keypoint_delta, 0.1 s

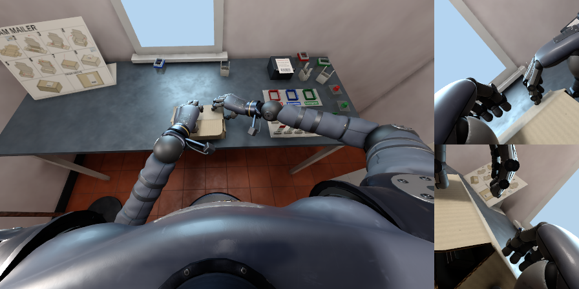R 15 541 407, -46 85 24, -76 -52 39, 42, tips 16 23 123, 21 82 125, 4 79 125, -13 74 122, -28 76 109. L -73 479 332, 10 88 46, -18 47 -86, 57, tips 15 -11 125, 21 -83 125, 4 -83 125, -13 -83 122, -27 -85 109. Base. Camera 1397, 0 90 43, 100 0 0

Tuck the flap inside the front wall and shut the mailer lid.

R498512501509504494495497501t499489502i500496500m500501500r500500500l500500500 L499510509499502496501498504t500500500i500500500m500501500r500500500l500500500 B500500500
